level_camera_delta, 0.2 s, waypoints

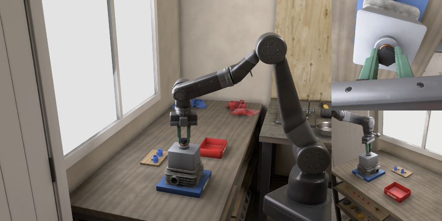R 56 581 1349, 0 100 0, 100 0 -4, 25. Base. Camera 785, -1 31 95, 100 4 0

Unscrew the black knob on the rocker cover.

R500500500501447499475 B500500500
